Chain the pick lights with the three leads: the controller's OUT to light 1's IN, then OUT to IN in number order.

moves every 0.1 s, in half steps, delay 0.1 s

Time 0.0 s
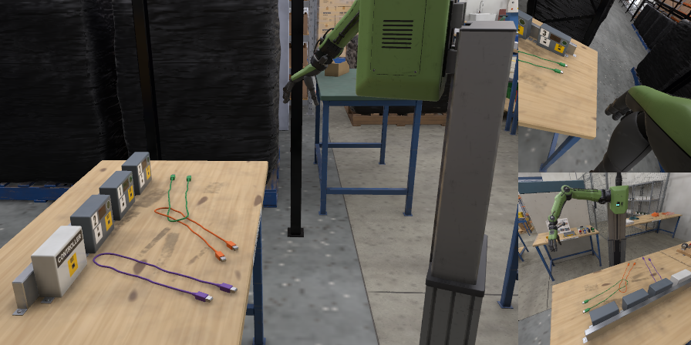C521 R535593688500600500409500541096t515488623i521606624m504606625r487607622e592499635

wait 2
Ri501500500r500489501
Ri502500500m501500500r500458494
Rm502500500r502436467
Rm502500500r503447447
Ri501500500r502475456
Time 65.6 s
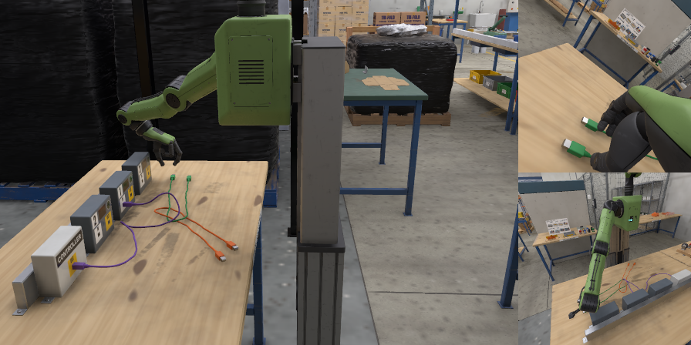C521 R414644671510599495599490494032t515523624i524570625m506571626r490540566e437574632

hold
hold
hold
R500500500
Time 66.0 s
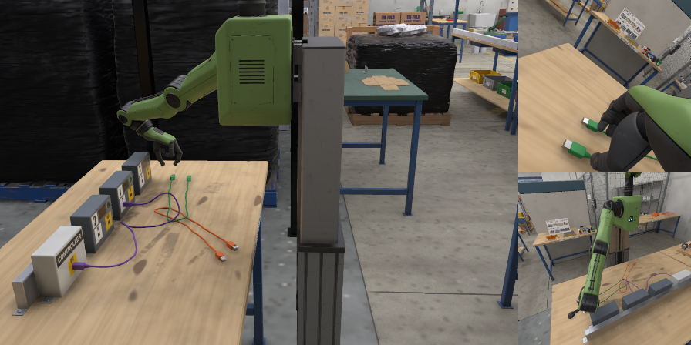C521 R414644671510599495599490494032t515523624i524570625m506571626r490540566e437574632

hold
hold
hold
R505526505510494503500
R511550511521488507500
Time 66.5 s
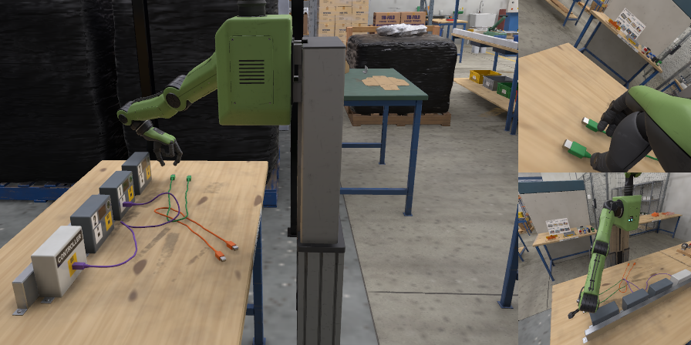C521 R414644671510599495599490494032t515523624i524570625m506571626r490540566e437574632

R513556506519488508500
R506546503513492508500t500504500i500496500m500495500
R502536500507496507500t500505500i500495500m500494500
R500526500t500505500i500495500
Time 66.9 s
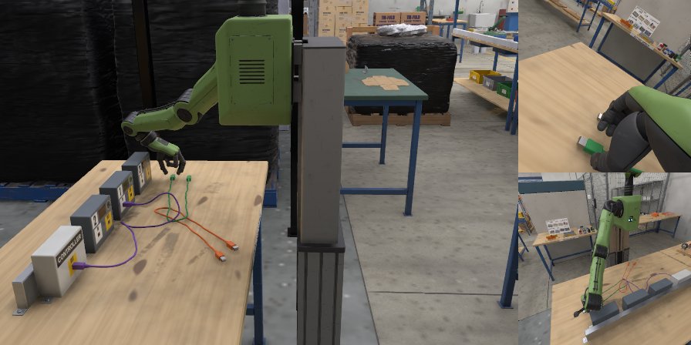C521 R416655674504600508600496500031t515524624i524570625m506570626r490540566e444585630

R500514500t500505500i500495500m500494500
Rt500504500i500495500m500494500
Rt500504500i500495500m500494500
Rt500504500i500495500m500494500
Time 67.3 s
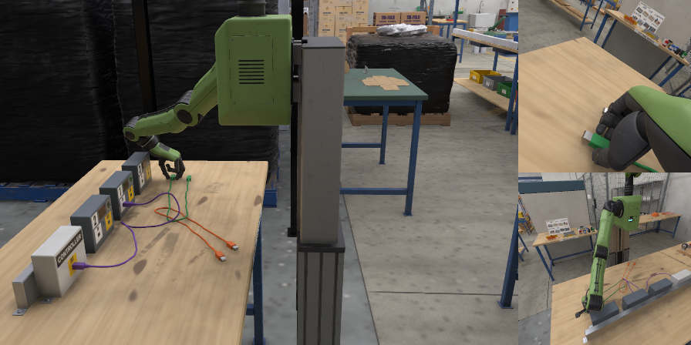C521 R416658674503600509600497501017t515530624i524563625m506562626r490540566e444585629

Rt500500499i500495500m500499500
Ri500494500
R498500500t501511497i499496498m499494497r500500499
Rt502523493i498492496m499489495r500500497
